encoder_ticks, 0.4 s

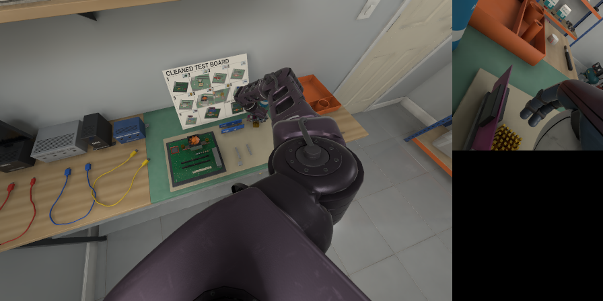R joints 66 53 -119 50 81 -70 142, 384 -529 57, 0 0 -100, -67 -74 0, 42, tips 13 13 104, 20 67 105, 5 67 106, -8 34 56, -18 33 50. Torso joints 800. Base. Head -42 62. Camera 100 -47 702, 35 -31 -88, -67 -74 0
2801,2648,693,2617,2972,1249,3659,42,13,13,104,20,67,105,5,67,106,-8,34,56,-18,33,50,800,0,0,2048,1571,2750

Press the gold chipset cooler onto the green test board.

2782,2631,698,2586,2979,1260,3644,42,13,12,104,20,66,106,5,66,105,-8,34,56,-18,33,50,800,0,0,2048,1571,2750
